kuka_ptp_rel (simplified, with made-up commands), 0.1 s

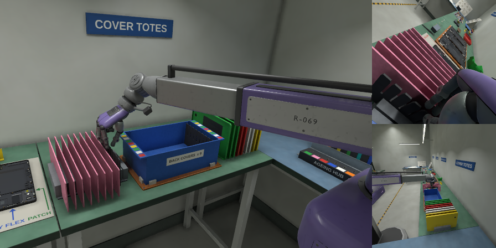R joints -17 84 250 35 -69 -83, 756 326 116, 12 0 -99, 2 100 0, 6, tips 15 37 122, 23 58 122, 6 57 123, -9 32 78, -18 32 70. Torso joints 691. Base. Camera -21 591 539, 74 -55 -38, -57 -82 9

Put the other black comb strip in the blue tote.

PTP_REL {A1 0.00, A2 -0.28, A3 0.4, A4 0.07, A5 0.23, A6 -0.18}
GRIP(0.0)
